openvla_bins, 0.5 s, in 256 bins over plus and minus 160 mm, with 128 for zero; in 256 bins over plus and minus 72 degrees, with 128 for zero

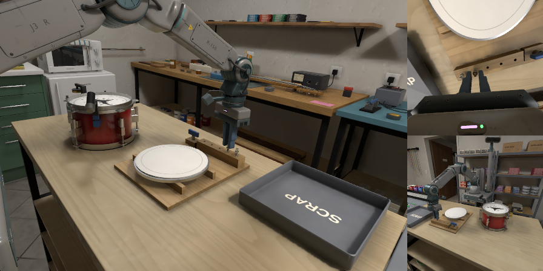R 78 23 780, -6 93 36, -54 -34 77, 16. Base. Camera 381, 6 -93 -37

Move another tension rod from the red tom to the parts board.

100 86 114 128 123 126 36 128 128 128
